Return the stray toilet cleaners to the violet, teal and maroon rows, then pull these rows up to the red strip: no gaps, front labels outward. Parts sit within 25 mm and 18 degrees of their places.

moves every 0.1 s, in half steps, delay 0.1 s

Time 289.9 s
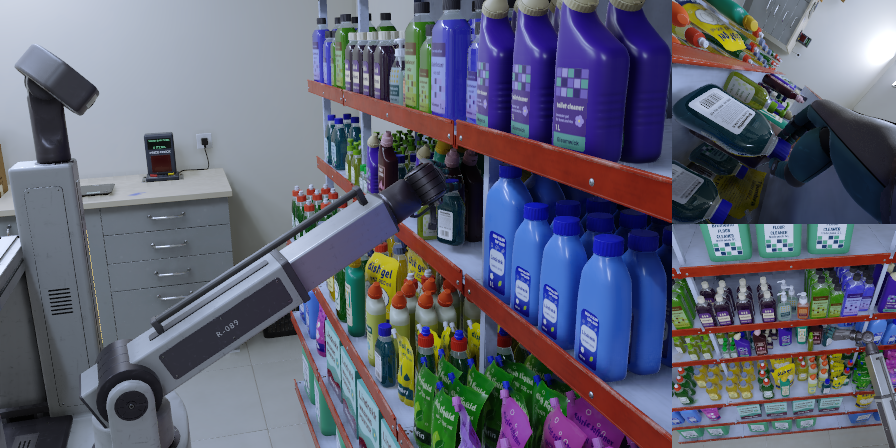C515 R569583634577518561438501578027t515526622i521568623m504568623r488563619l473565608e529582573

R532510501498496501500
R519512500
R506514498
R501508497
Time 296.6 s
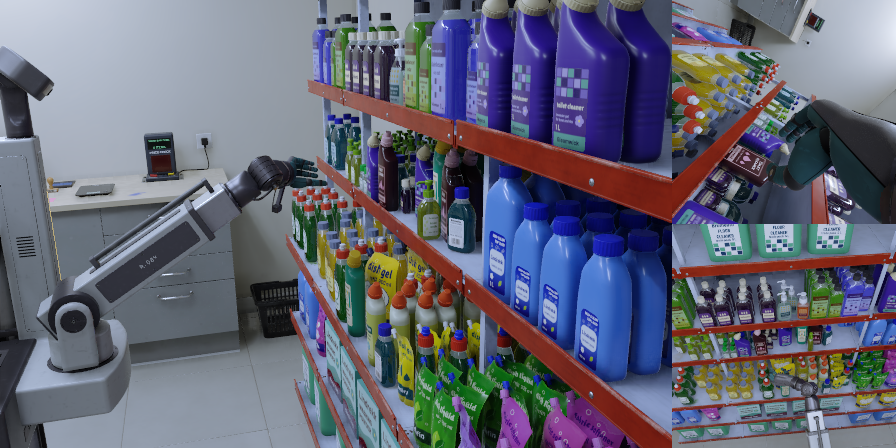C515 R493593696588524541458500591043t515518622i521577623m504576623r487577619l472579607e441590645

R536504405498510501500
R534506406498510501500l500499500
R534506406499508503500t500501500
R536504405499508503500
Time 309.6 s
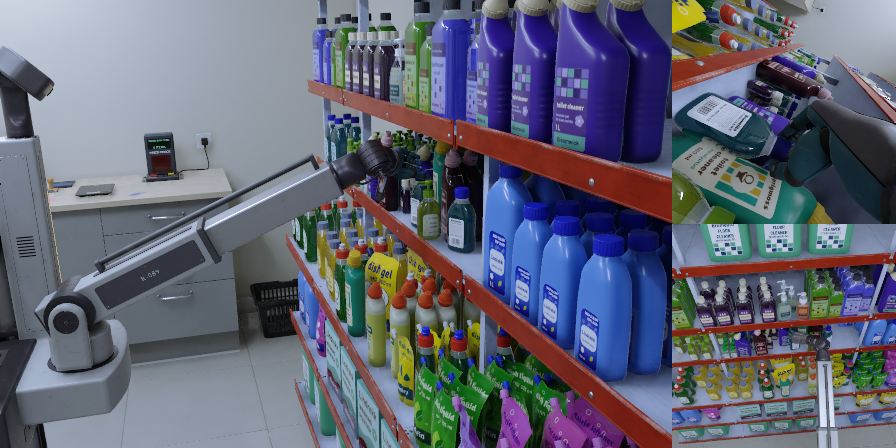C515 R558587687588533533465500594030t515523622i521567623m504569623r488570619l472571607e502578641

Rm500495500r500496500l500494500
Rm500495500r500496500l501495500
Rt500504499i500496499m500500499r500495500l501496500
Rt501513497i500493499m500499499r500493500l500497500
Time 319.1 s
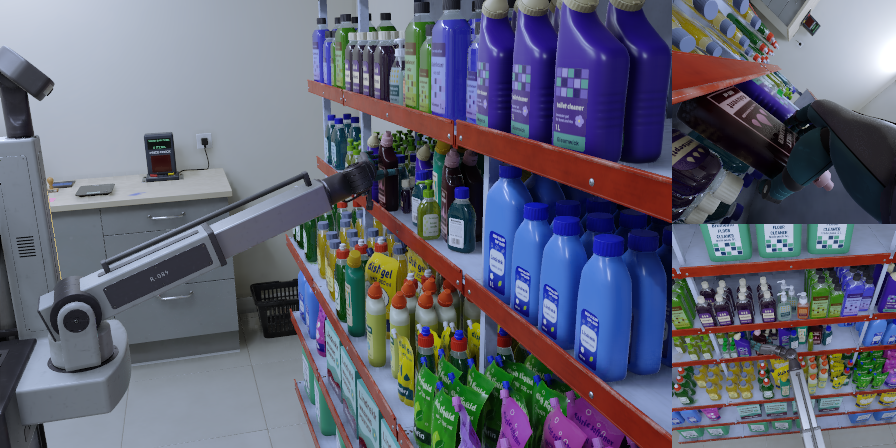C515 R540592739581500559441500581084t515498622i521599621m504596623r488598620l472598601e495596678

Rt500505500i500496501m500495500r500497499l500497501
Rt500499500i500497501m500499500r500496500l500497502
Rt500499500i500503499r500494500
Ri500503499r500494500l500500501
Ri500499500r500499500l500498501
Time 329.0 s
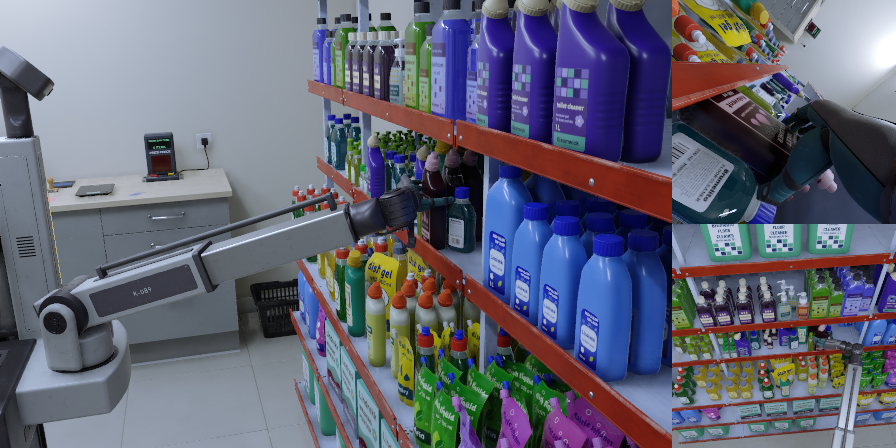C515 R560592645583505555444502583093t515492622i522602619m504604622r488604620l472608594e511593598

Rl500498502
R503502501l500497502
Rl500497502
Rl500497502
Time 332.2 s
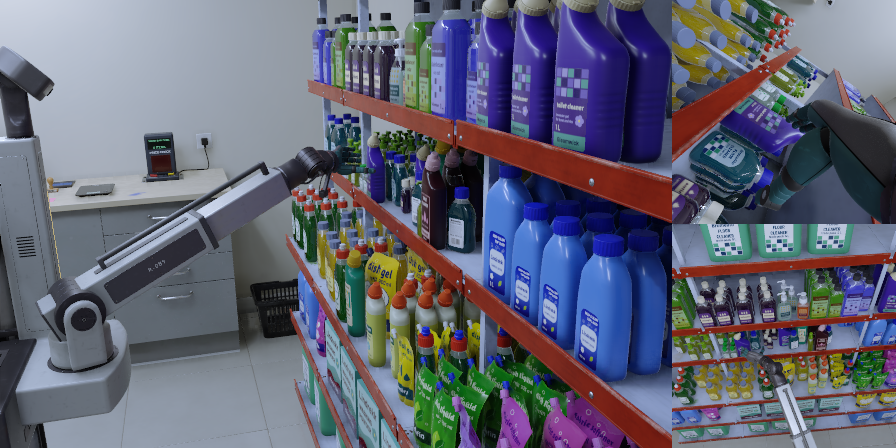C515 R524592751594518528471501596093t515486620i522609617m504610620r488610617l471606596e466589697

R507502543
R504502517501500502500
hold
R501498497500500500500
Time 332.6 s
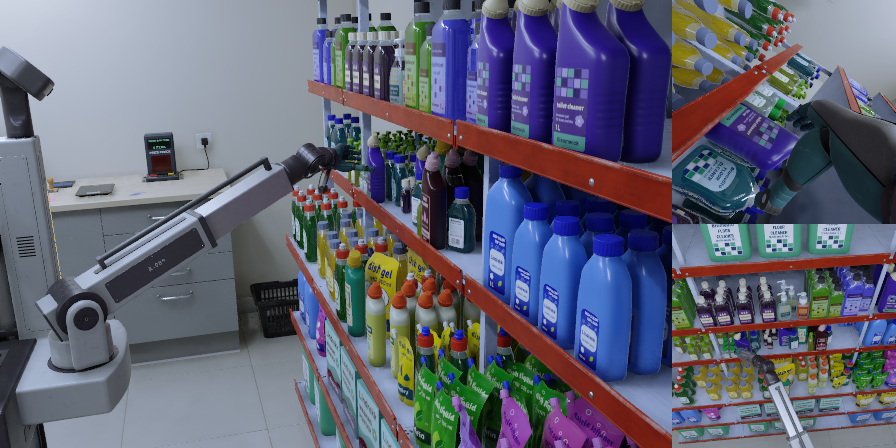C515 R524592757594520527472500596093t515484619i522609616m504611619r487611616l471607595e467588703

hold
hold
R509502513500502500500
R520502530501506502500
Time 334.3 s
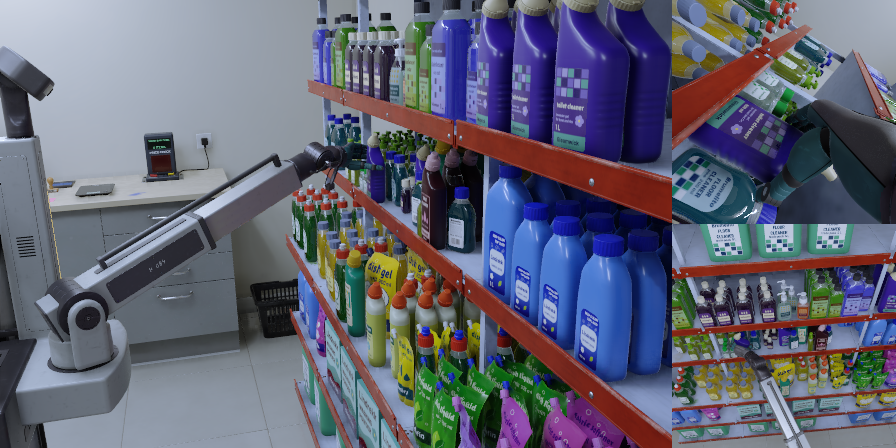C515 R532593766596521518482500598093t515491622i521602620m504605623r488607618l471600599e472589715

Rt500502500m500495500r500497501l501497502
Rt500502500m500494500r500495500
Rt500502500m500494500r500495500l500496502
Rt500504500m500494500r500495500l500496502
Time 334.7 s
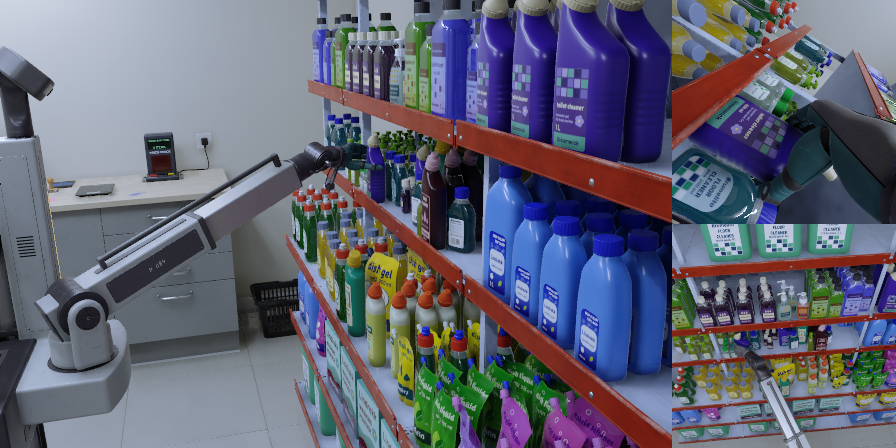C515 R532593766596521518482500598090t515493622i521600620m504597623r488601619l472597601e472589715

Rt500504500m500494500r500495500
Rt500501500i500504498m500499500r500495500l501500500
Rt500513502i500498501m500496501r500497500l500499500
Rt501527501i500491502m500492500
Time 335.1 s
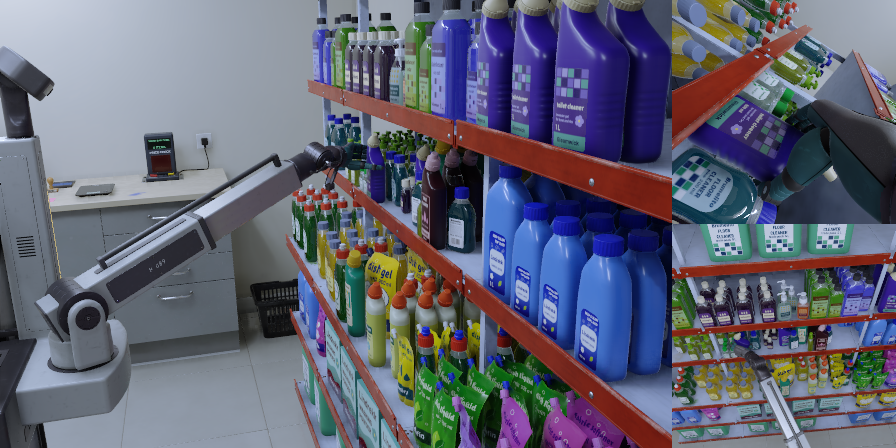C515 R532593766596521518482500598089t515495622i521602619m504595623r488596619l472595602e472589715

Rt501537499i500485503m500489500r500495501l499500500
Rm500488500r500494501l500506497
R503496498r500493501
R503490498m501487500
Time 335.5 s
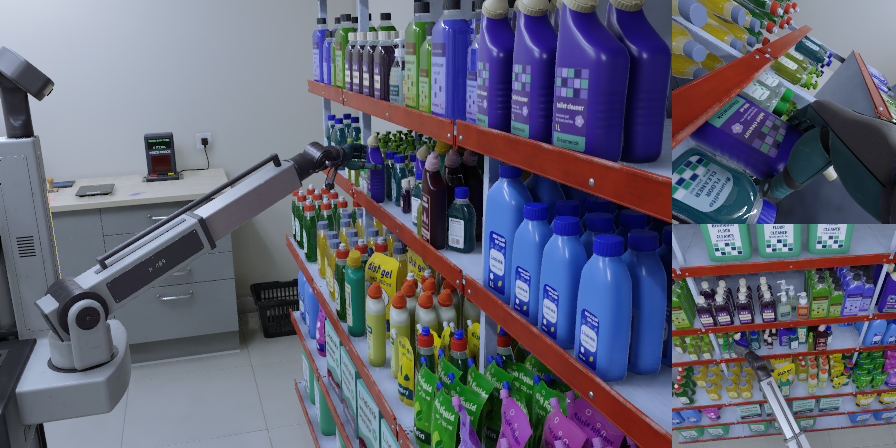C515 R533593766596521518482500598083t516498623i521597621m504596623r488597619l472600599e472588715

R502488496t501533498
R501490497t499533498i499489502
hold
Rt495533498
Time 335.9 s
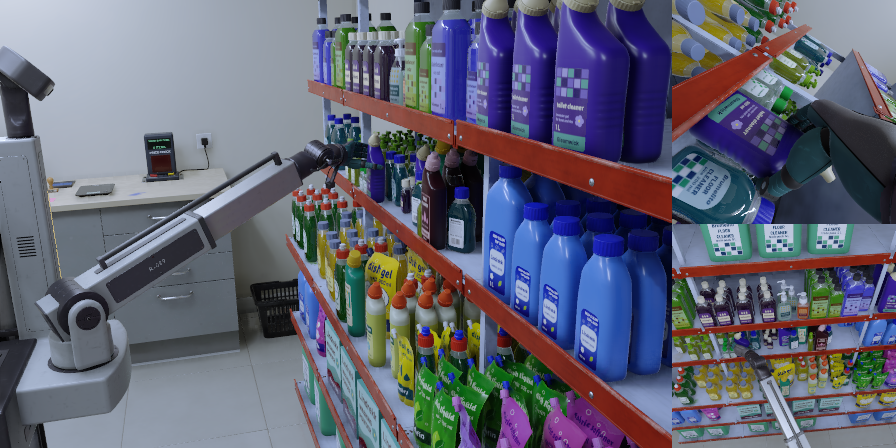C515 R533592766596521518482500598083t519498623i521597621m504595623r488596619l472601599e472587715

hold
R501486497
R501468497t493533498i500489502
R498458494
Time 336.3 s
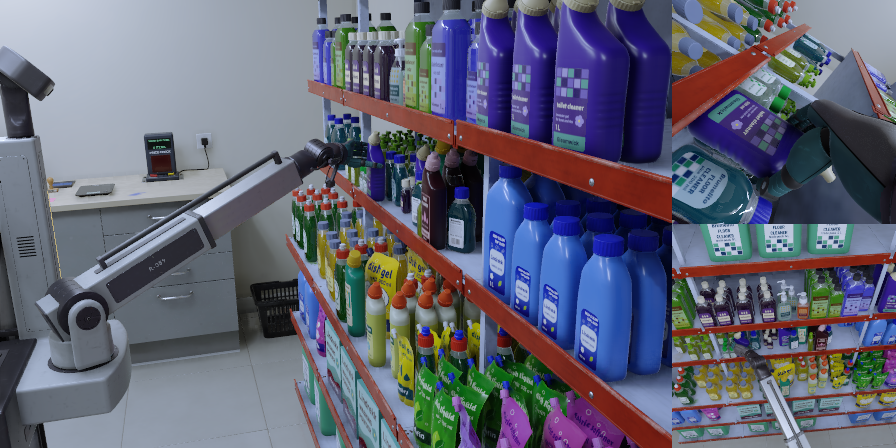C515 R533588766596521518482500598083t518498623i521597621m504595623r488596619l472601599e472585715

R496460486
R497472469
R499486443
R503496420t493533497r501494501
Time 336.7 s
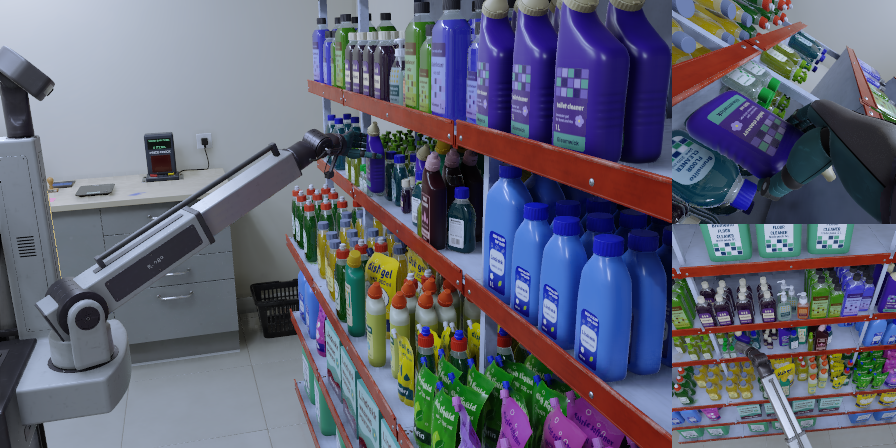C515 R532584759596521518482500598083t517498623i522597621m504595623r488596619l472601599e472580709

R510498405500502500500
R514496400500504500500
R518496400500506500500
R521496400500506500500
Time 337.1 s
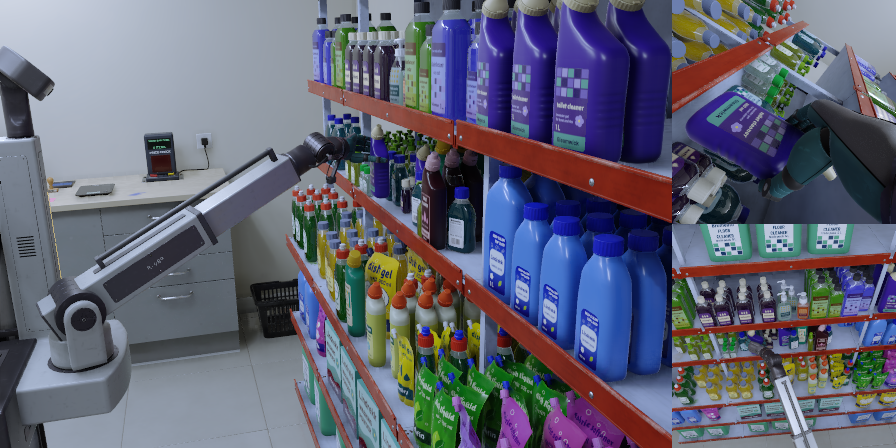C515 R535584737597521516484500599083t516498623i522597621m505596623r489597619l472601599e473581691

R524496401500506500500
R528498403
R529498409500504500500
R529498419498506501500
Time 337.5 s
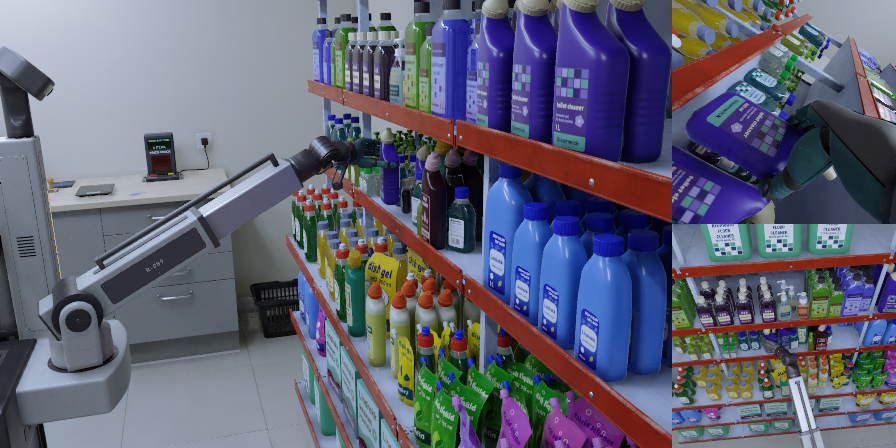C515 R541584717597520513487500599083t515498623i522597621m505596623r489597619l472601599e476581674

R526498433
R523498447498504501500
R518498462
R511496476
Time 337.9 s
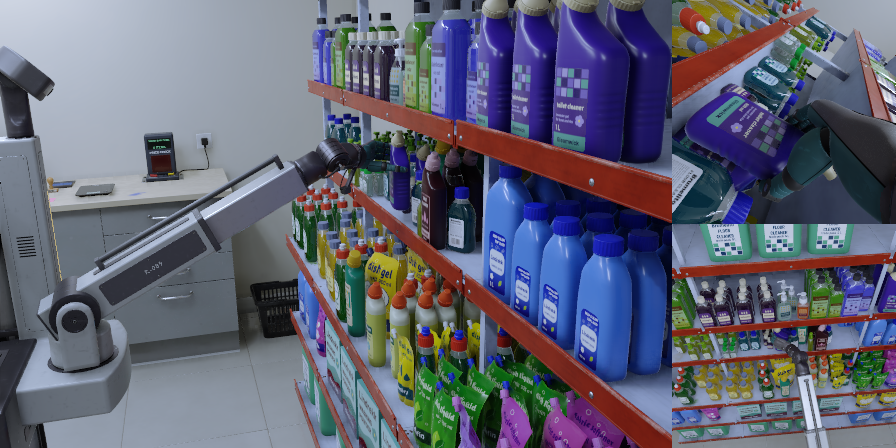C515 R546584705597521510489501599083t515498623i522597621m505596623r489597619l472601599e480580665

R504498488499502498500
hold
Rt496533498
hold
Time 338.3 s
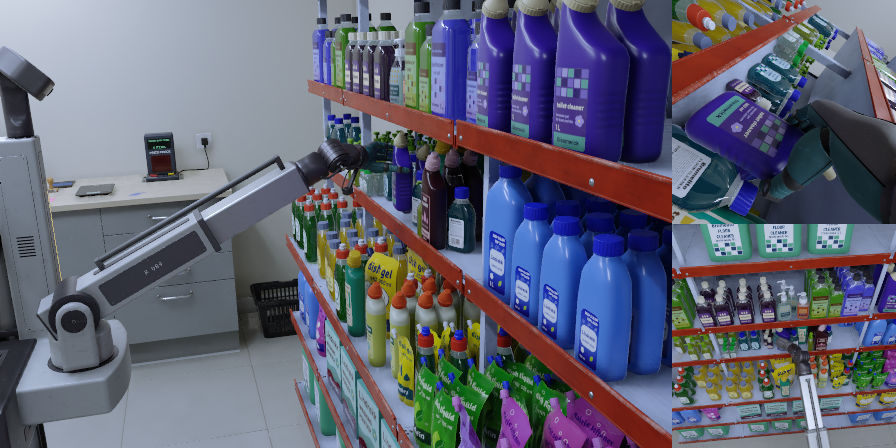C515 R547584703597521509490502600083t515498623i522597621m505596623r489597619l472601599e480581664

hold
hold
R501496497
R500496496
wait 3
R503504491497500502500
R505514485495502503500
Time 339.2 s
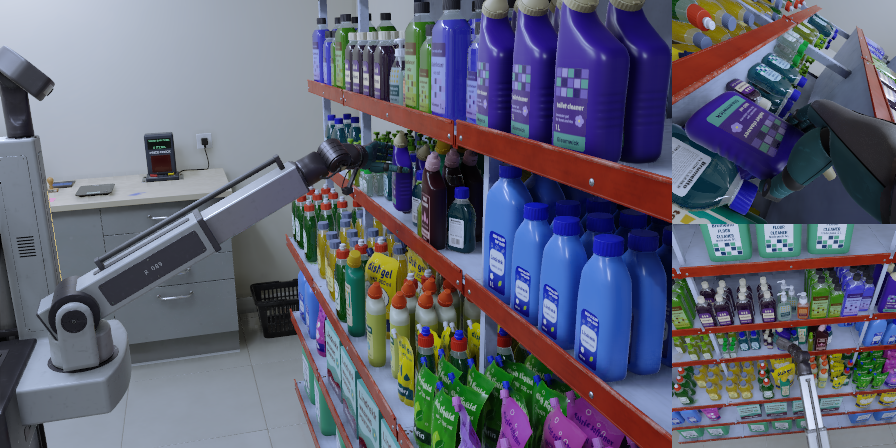C515 R547585702597522508491503600083t516498623i522597621m505596623r488597619l472601599e480580663

R501524487496502500500
R497532492497500499500
R498532497
R499532498498500501500t499533498
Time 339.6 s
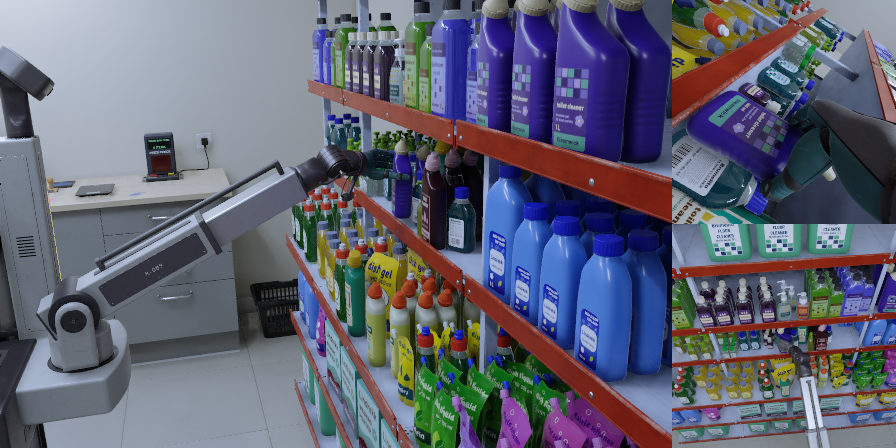C515 R546590701597522508491504600083t510498622i520597621m503596623r487598619l472601599e480585663

R502528496t505532498m501486499r501491501
R504522495t508524501i501492502m501488500r501493501
Rt505508501i500497500m501496500r500497501
Rt503500501i500500499m501500500r500501500
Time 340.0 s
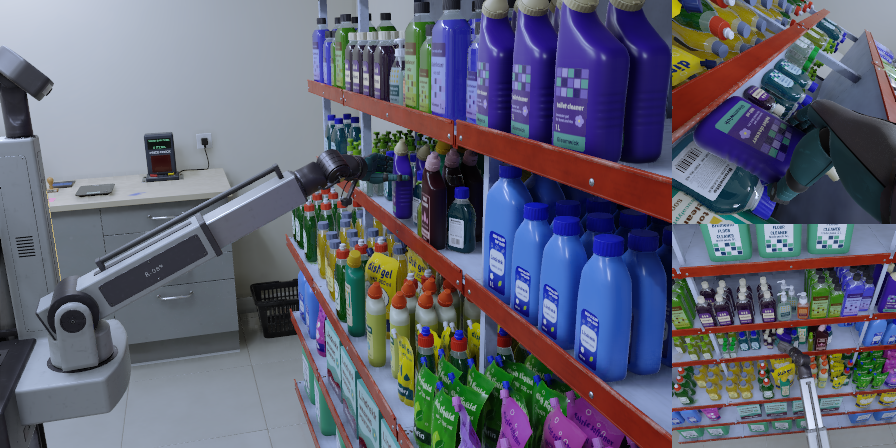C515 R546592701597522507492505600084t503498621i520598621m502597623r487598619l472601599e480587663

Rt504500500i500501499m501501500l500501499
Rt503500501r500501500l500502499
Rt501500500i500501499m500501500r500501500
Rt501497501i500503499m500503501r500503500l500503498
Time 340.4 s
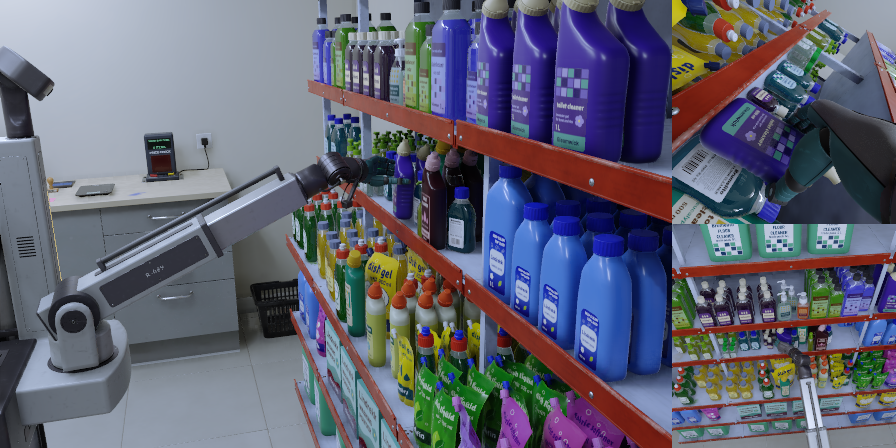C515 R547594701597522507491505599088t507496622i520599619m503599623r487600619l472603598e480588663

Rt503491498i500509496m500509499r501506500l500505496
Rt505491498i501511495m501512497r501509498
Rt506493498m501508497
Rt505496499i501504499m501503499r500504498
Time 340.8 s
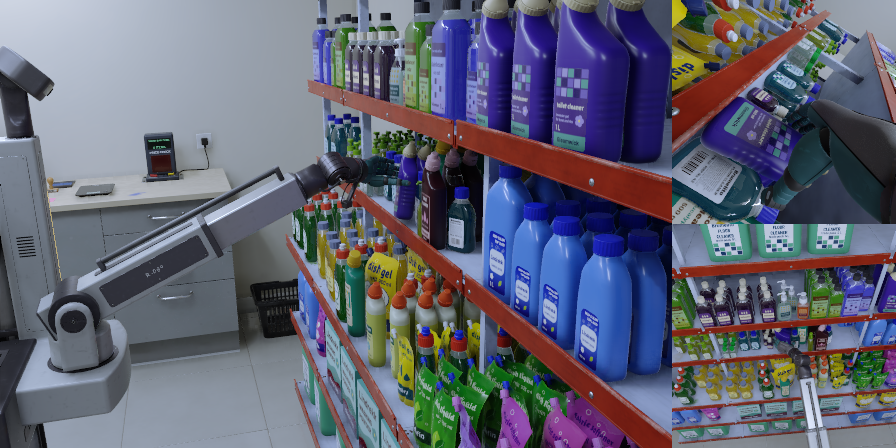C515 R546594701597522507491505599093t512487620i521610614m504611620r488609617l472608594e479588663

Rm500499500l500499500
Rt502499500i500499501l500498501
Ri500498501m500499500
Ri500497501l499499501
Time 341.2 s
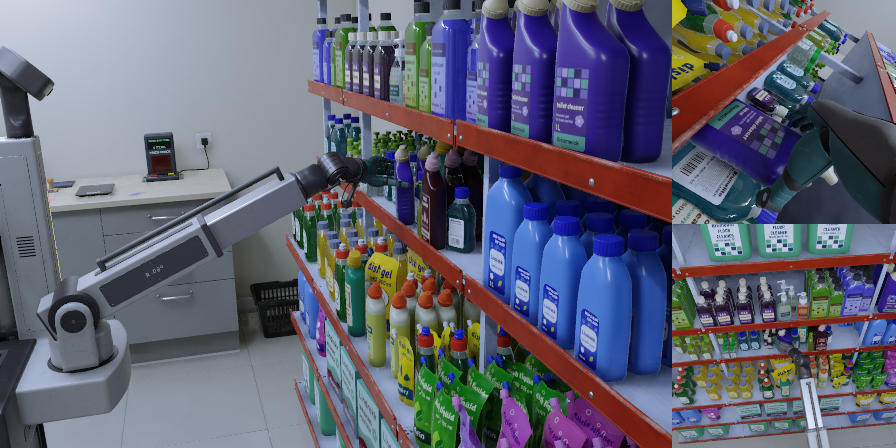C515 R546594701597522507491505599093t515486620i521610615m504609621r488610617l472606595e479588663

Ri500498501
R503500498502504499500t500501501i500497502m500499501r500498501l500498501
R508500497504508500500t500505501i500499500m500499500
R512500497506512498500t500501500m500499500r500499500l500499501
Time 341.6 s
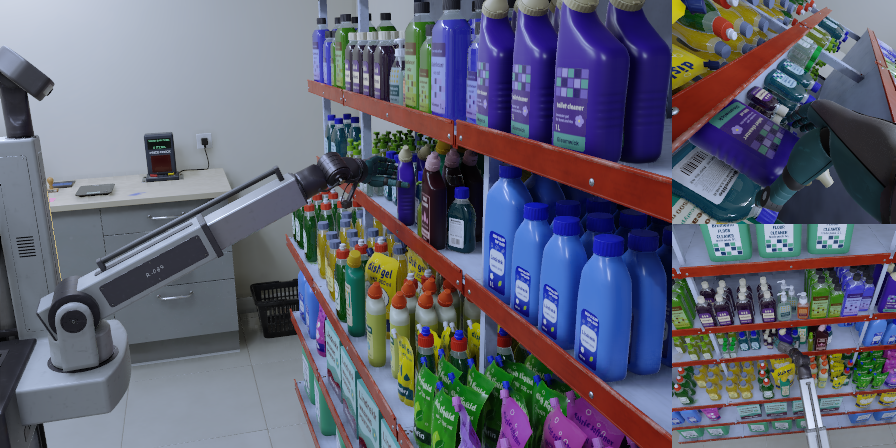C515 R548594701598522504495503600093t515488621i521607617m504609621r488609617l472604596e479588663

R515498497506514498500t500501500i500499500m500499500r500499501l500499501
R511498498504512500500t500509502i500495502m500497501
Rt501521503i500490504m500494502r500499501
Rt501529503i500487504m500492502
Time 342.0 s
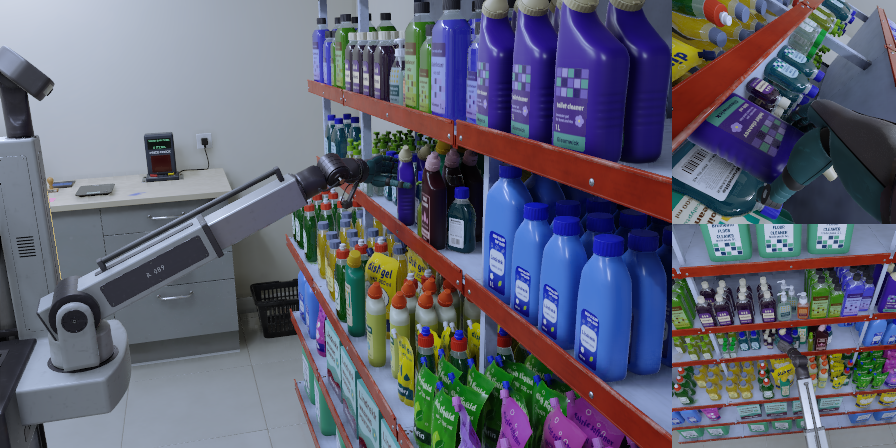C515 R549593700598521498502500600093t515495622i521602618m504606622r488608618l472603597e479589666

Rt500492498i500504499m500502500
Ri500506498m500501501r500496501l500497502
Rm500498500r500494501
Ri500503499m500494501r500496501
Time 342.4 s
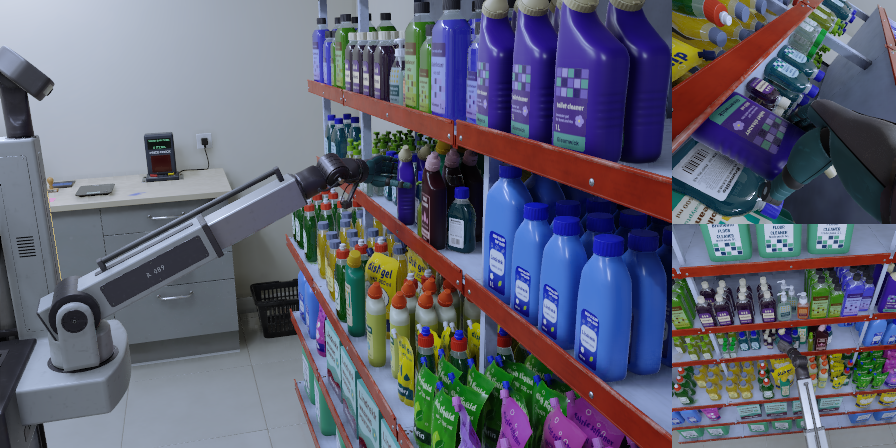C515 R549593700598521498502500600093t515489621i521606617m504604623r488604619l472601598e479589666

Rm500495500r500496500
Rt500499500m500495500r500494500l500499501
hold
Rt500508502i500495502m500499500r500498501l500498501
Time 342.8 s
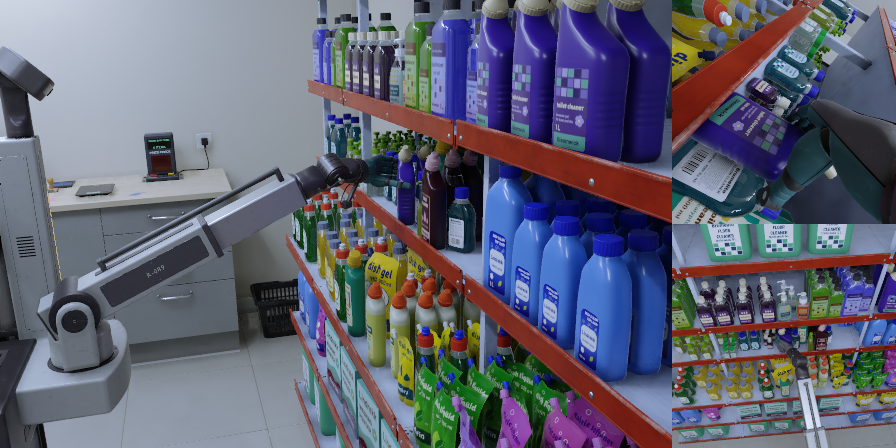C515 R549593701598521498502500600093t515487620i521607617m504598623r488599619l472600599e479589666

Rt501521503i500489503m500496500r500498501l500497502
Rt501534502i500484504m500492501r500497501
Rt501530501i500486503m500491501r500496501
Rt501531499i499485504m500485500r500494501
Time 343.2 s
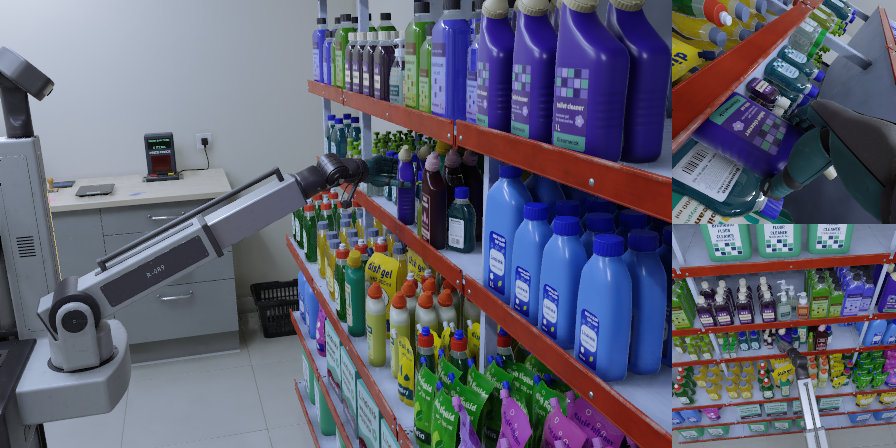C515 R549593701598521498502501600083t515500623i521599620m504598623r488600619l472598601e479589666

Rt501530499l500498501
R503498498i500484503
R503494498
R501492497i500486503m501488500l500498501
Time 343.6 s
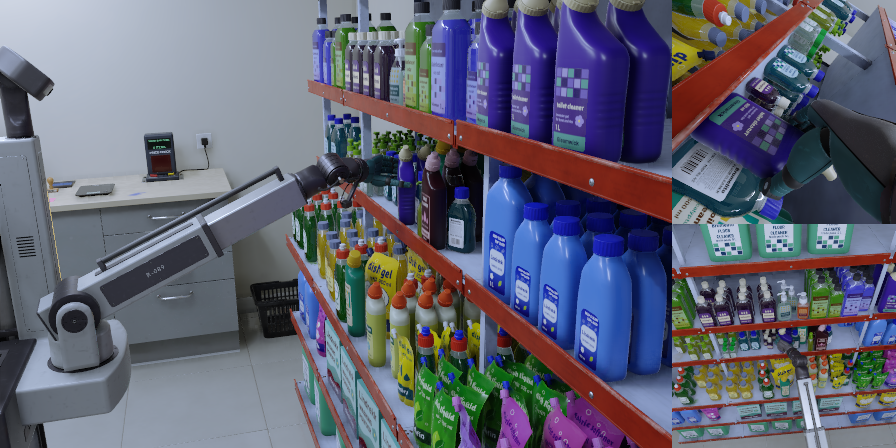C515 R549593701598522498502501600083t517499623i521598621m503596623r488597620l472596601e479588666

R501494497
Rt497532498
hold
hold
R500498496499488498500
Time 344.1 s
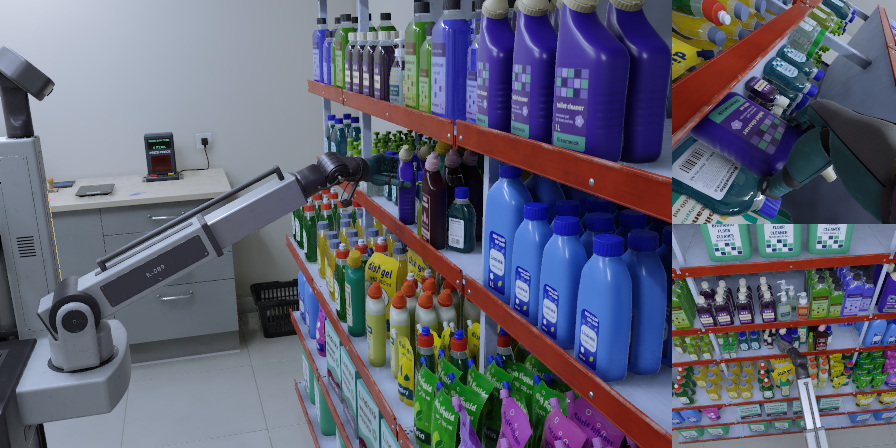C515 R549592700598521498502500600083t518498623i521598621m504596623r488597620l472595602e479588666

R497496495496476500500t495532498l500499501
R497496495496472500500
R498496494494474499500
R500500496497484499500t494532498i499487502
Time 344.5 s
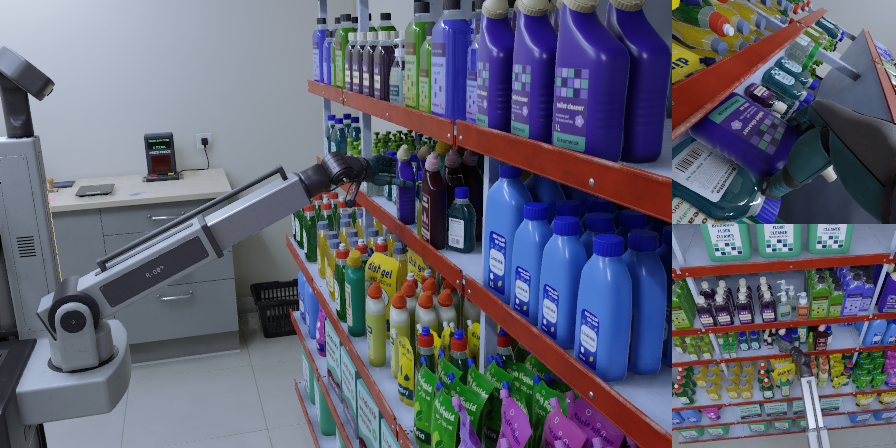C515 R548593701597522513486504599083t518498623i521598621m504596623r488597620l472595602e484587659

R501502497
R502502499
R501502497t493532498i500488502l501499501
R501502497
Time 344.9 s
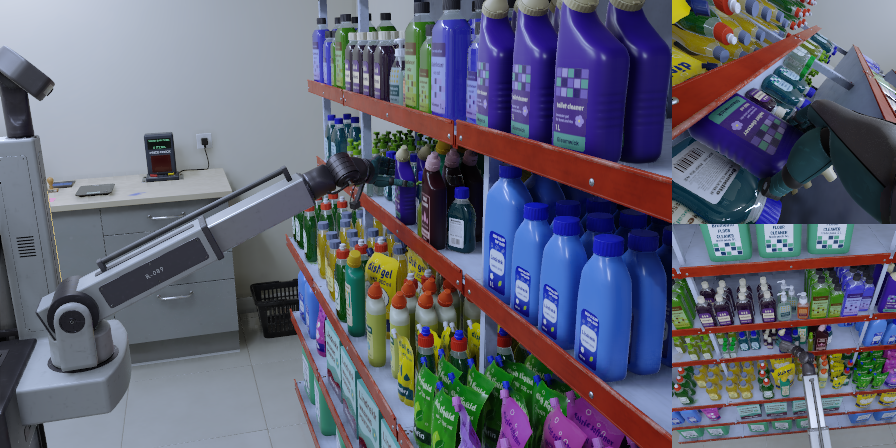C515 R548593701596522518481504598083t516498623i521598621m503596623r488597620l472595602e484588658

Rt495525500i500491502m501492500r501498500
Rt499508501i500497501m501497500r500499500l500499500
Rt501500500i500501500m500501500r500500501l499500500
Rt501500500r500501500l500501500
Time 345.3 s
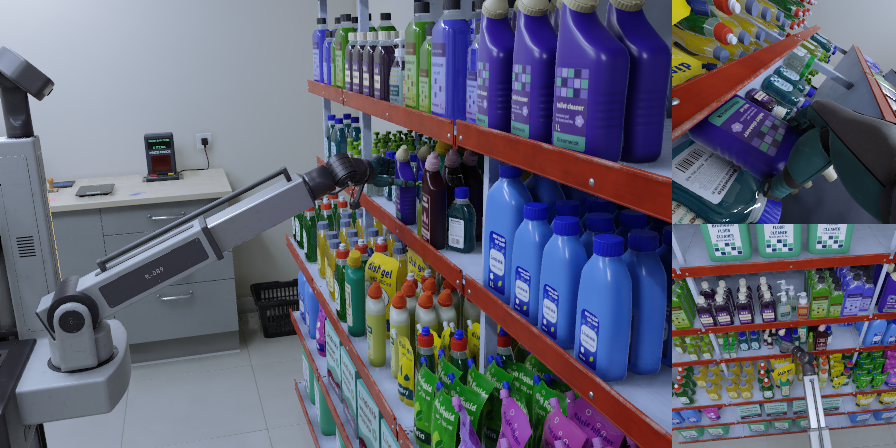C515 R548593700596522518481504598085t515497623i521598621m504596623r488597620l472595602e484588658

Rt501501500i500502499m500502500
Rt500501501r500502500l500502499
Rt500499500i500503499m500504500r500504500l500503499
Rt500494498i500507497m500509499r500506499l500506497
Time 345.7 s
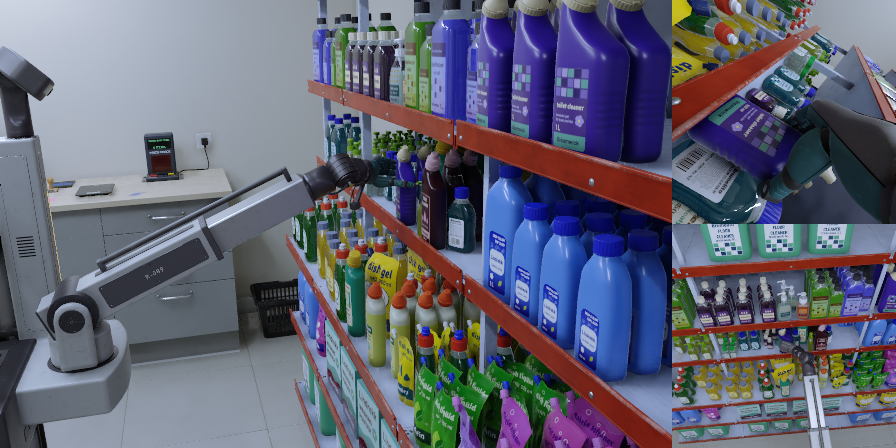C515 R548593700596522518481504598090t516494623i521600620m504598623r488599620l472596601e484588658

Rt499491496m500509498r500508498l500508495
Rt499491496m500507498r500507498
Rt499496499
Rt500501501
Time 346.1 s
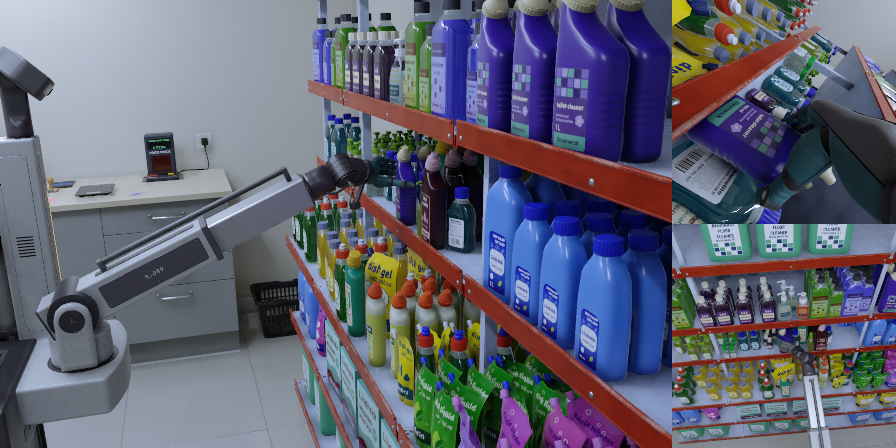C515 R548593701596522518481505598093t515485619i521606618m504607622r488607618l472604597e484588658

hold
hold
hold
R473500496500502500500
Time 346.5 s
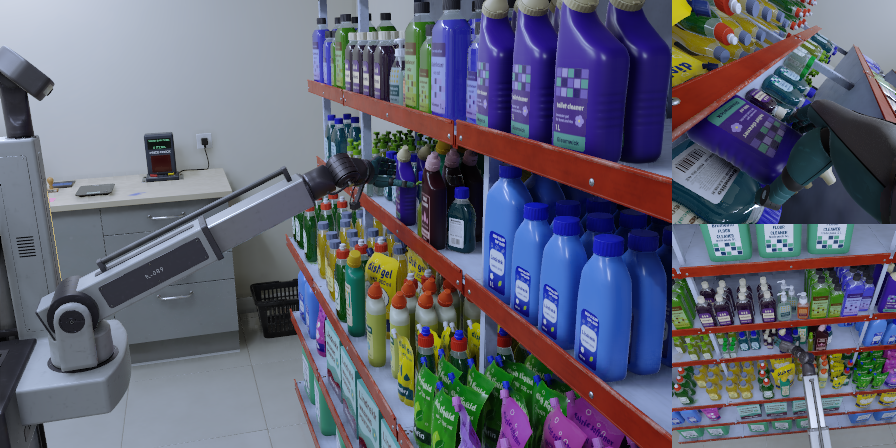C515 R548593700596522517481505598093t515487621i521606618m504608621r488608618l472605596e484588658

R445502493500506500500t500501500i500499500m500499500r500499500l500499501
R424504492500510500500
R411506496502512499500t500502501i500498501m500499501r500498501l500497502
R406512499502514499500t500503501i500498501m501500500
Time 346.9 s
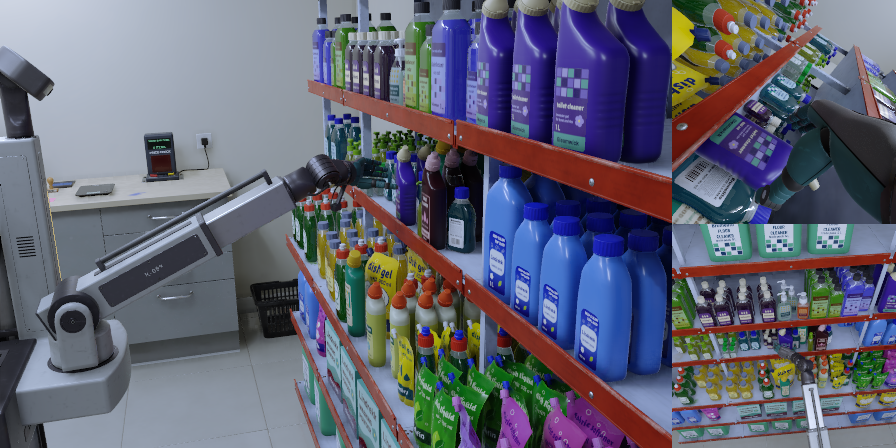C515 R529595699597521510489504599093t515488621i521605618m504607622r488607618l472603598e466590659

R409516499502516499500t500510502i500495502m500498500r500497501
R416518502502514499500t500502501i500498501m500498501r500499501l500499501
R424522504502512499500t500503501i500498501m500499501r500497500l500498501
R440530503502510499500t500513502i500492502m500494502r500498500
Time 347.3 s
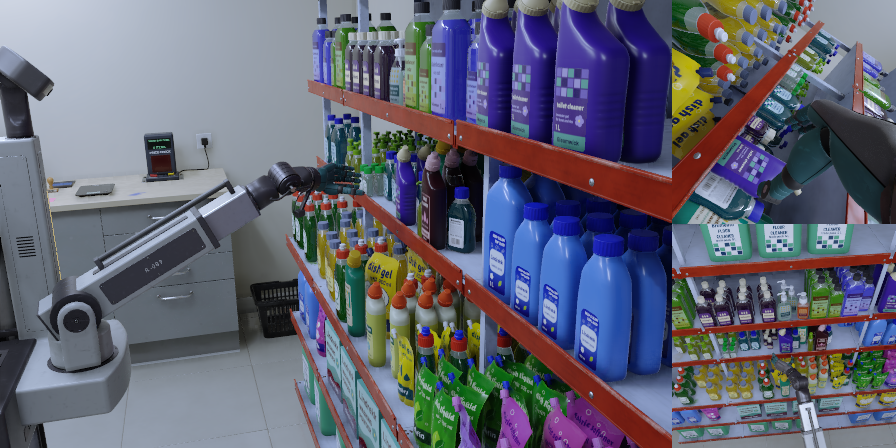C515 R513598699598519501499503600093t515493623i521602620m504605622r488605620l472601599e444596662

R458538501502508499500t500500499i500499500m500499500
R474556500502504499500t500499499m500499500
R483574499502502499500t500493499i500505499m500500499r500499500l500502499
R492586498t500498499i500505498m500499500l500500501
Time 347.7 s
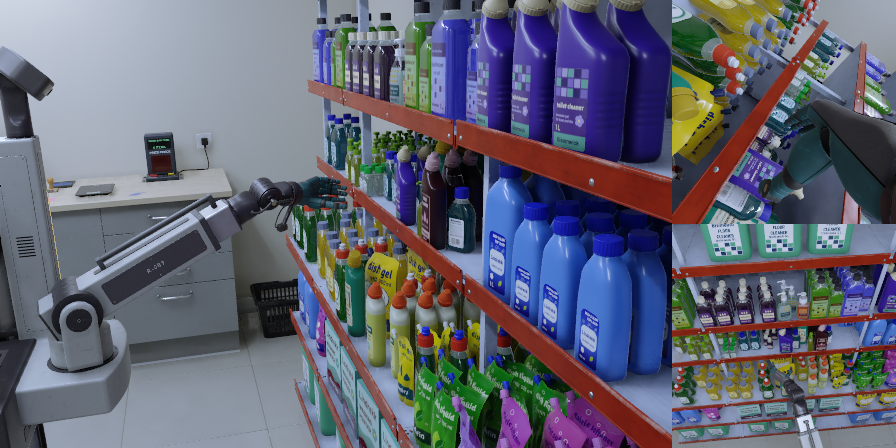C515 R505613700598518497503501600093t515494622i521602620m504603623r488602619l472601599e435607663

R499594498t500499499i500503499m500498500l500502499
R502596499500500500500t500499500i500498501l500499501
R503596498l500499501
R506590498
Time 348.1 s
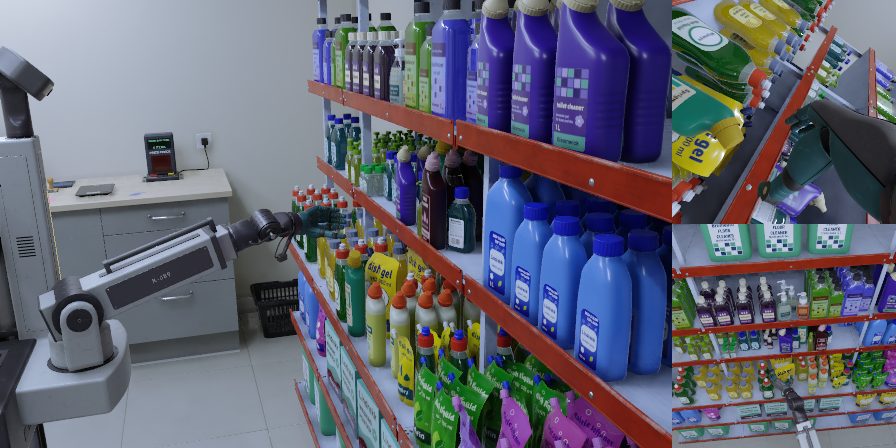C515 R505634700598517497503501600093t515493622i521601620m504601623r488602619l472600599e434625663

R511582498t500501500i500501500r500499500
R511568498t500499500i501500500
R509552496500498500500t500505501i500498501m500498501l500499500
R508530497t500501499i500499500m500499500
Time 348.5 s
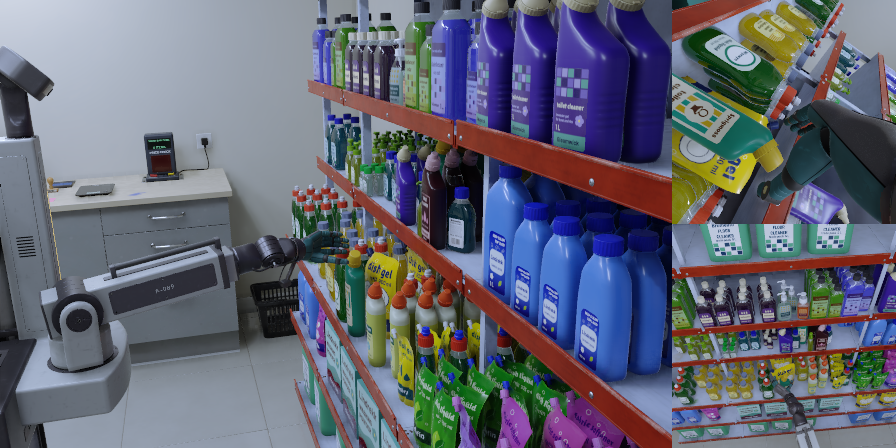C515 R507648700599517498502501600090t515495623i521600620m504600623r488601619l472599600e435637662

R503510498501500502500t500504500m500499500
Rt500498499m500501500
hold
hold
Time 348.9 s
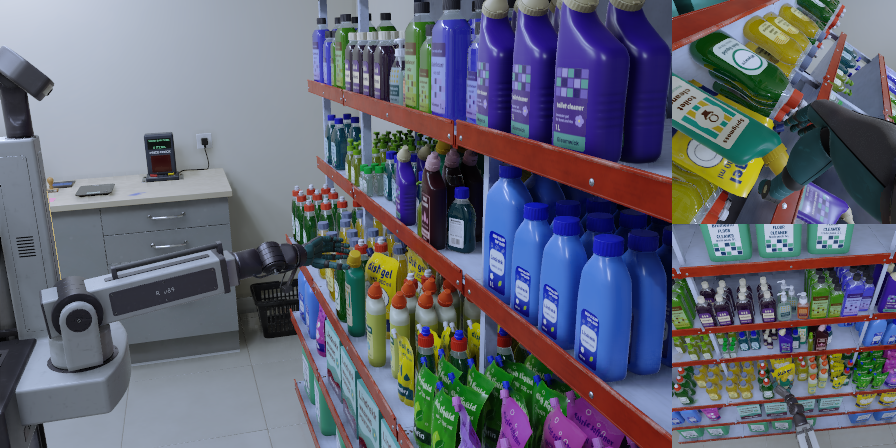C515 R507648700598518498502501600091t515494622i521600620m504601623r488601619l472599600e435638662

Rt500499500
R504500500
hold
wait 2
R509516499
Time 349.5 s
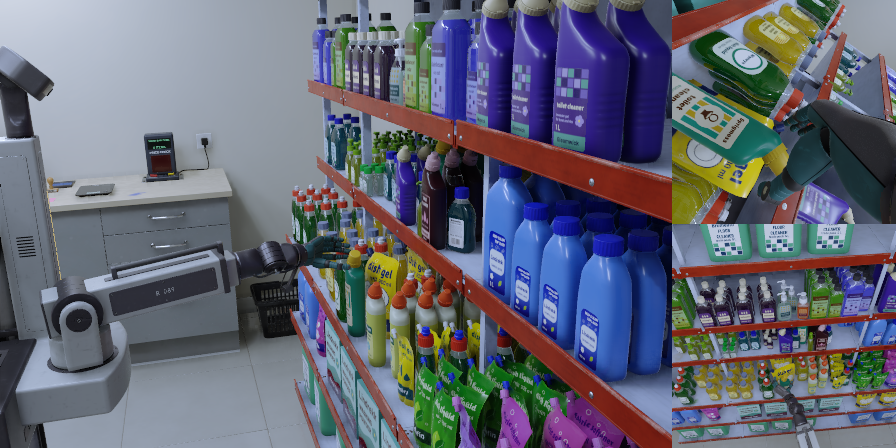C515 R507648700598518498502501600091t515494622i521600620m504601623r488601619l472599600e436638662

R517534496
R520542494
R520540494502500499500
R518536495
